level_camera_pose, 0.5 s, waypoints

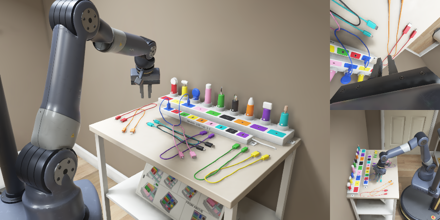R -80 369 1094, -3 92 40, -100 0 -8, 18. Base. Camera 481, 0 37 93, 100 0 0
R480592523497592540400500492018 B500500500

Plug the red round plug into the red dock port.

R471592522470588537422500437018
